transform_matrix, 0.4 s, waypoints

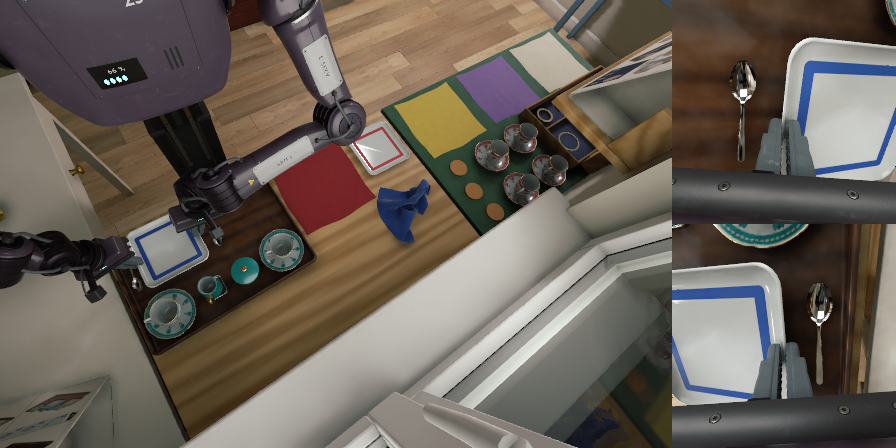R 217 -242 52, -2 28 -96, 7 -96 -28, 4. L 206 -80 54, 2 -28 -96, 7 -96 28, 4. Base. Camera 580 23 886, -25 26 -93, 48 87 12
right matrix: 0.997 0.070 -0.019 0.217 0.073 -0.956 0.284 -0.242 0.002 -0.285 -0.959 0.052; gripper: 0.004
left matrix: 0.997 0.068 0.018 0.206 0.071 -0.958 -0.276 -0.080 -0.002 0.277 -0.961 0.054; gripper: 0.004
base: 0.000 0.000 0.000

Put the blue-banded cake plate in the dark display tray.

right matrix: 0.997 0.074 -0.017 0.217 0.076 -0.958 0.277 -0.242 0.004 -0.278 -0.961 0.048; gripper: 0.000
left matrix: 0.997 0.071 0.017 0.206 0.073 -0.960 -0.269 -0.079 -0.003 0.269 -0.963 0.050; gripper: 0.000
